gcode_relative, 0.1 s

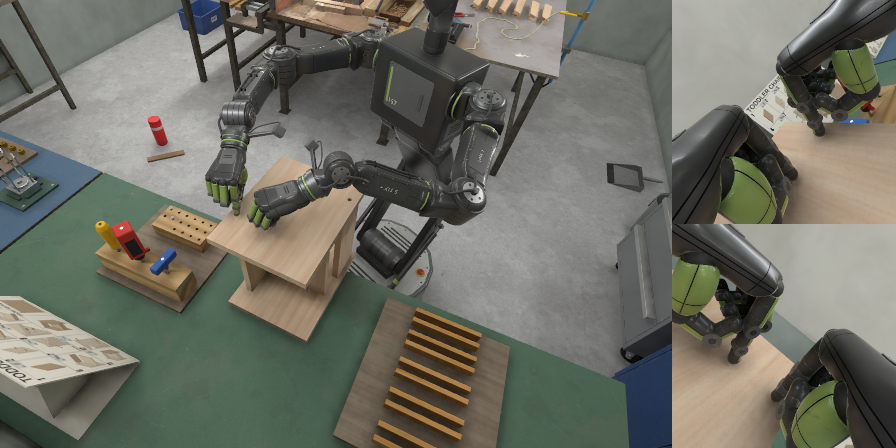R 701 21 1118, 27 33 -91, 70 58 42, 0, tips 21 44 80, 17 50 125, 6 44 75, -10 40 66, -22 39 60. L 680 85 1119, 35 -22 -91, -86 31 -41, 0, tips 21 -44 80, 17 -47 124, 6 -44 74, -10 -40 67, -22 -39 59. Base. Camera 941 582 1778, -46 -45 -77, -74 67 6

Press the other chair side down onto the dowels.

T1 G91 G1 X-1.9 Y-0.7 Z-2.7 A-0.7 B0.3 C-0.1 S0.0
T2 G91 G1 X-1.8 Y-0.8 Z-2.8 A0.3 B0.6 C0.0 S0.0
T2 M100 (index) -0.4 -1.2 0.6
